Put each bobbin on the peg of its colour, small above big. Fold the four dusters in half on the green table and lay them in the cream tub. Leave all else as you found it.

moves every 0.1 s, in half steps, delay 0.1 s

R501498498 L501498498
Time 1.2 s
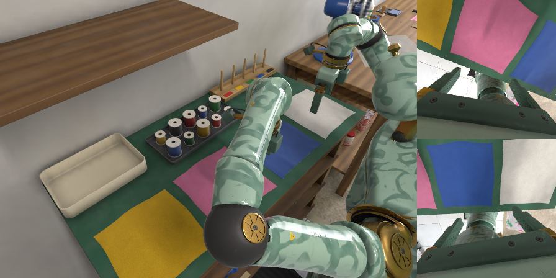C543 R585626428499600500559501580110e631595477 L527635369500600500559500581110e507590300

E510497
E535490
R502500501 L502500501 E567480
E592473
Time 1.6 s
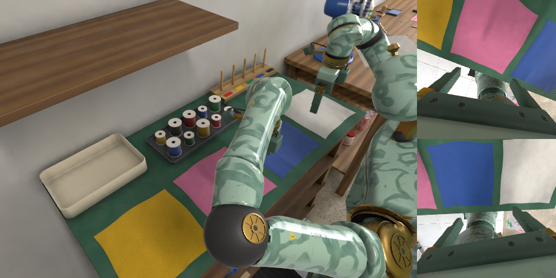C543 R585626428499600500559501580110e631595477 L527635369500600500559500581110e507590300

E598471
E581476
hold
hold
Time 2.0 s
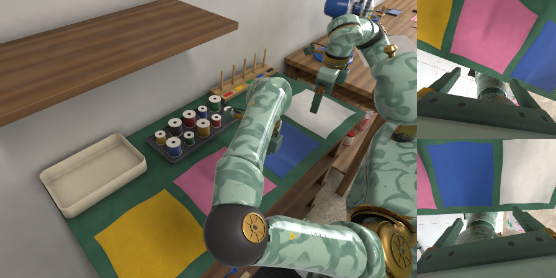C543 R585626428499600500559501580110e631595477 L527635369500600500559500581110e507590300

hold
hold
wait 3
E500506
E500527
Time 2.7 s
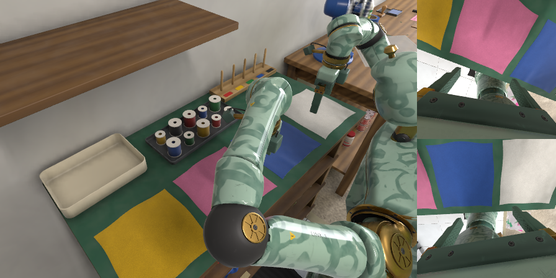C543 R585626428499600500559501580110e631595477 L527635369500600500559500581110e507590300

E500559
E500590
E500608
E500607
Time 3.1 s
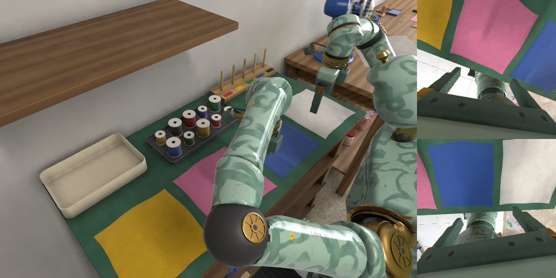C543 R585626428499600500559501580110e631595477 L527635369500600500559500581110e507590300

E500584
hold
hold
hold
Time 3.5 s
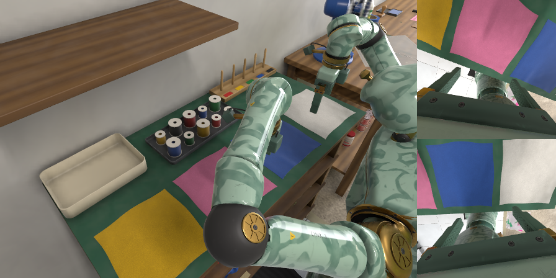C543 R585626428499600500559501580110e631595477 L527635369500600500559500581110e507590300

hold
hold
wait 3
B502499501
B506499503
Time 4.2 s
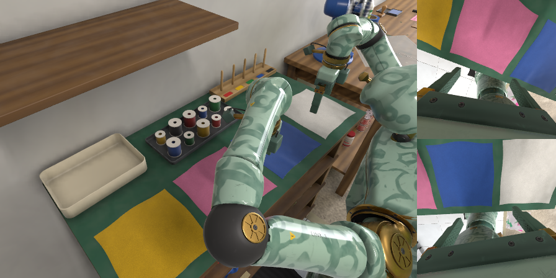C543 R585626428499600500559501580110e631595477 L527635369500600500559500581110e507590300

B509498504
B512498506
B515497507
B517497508
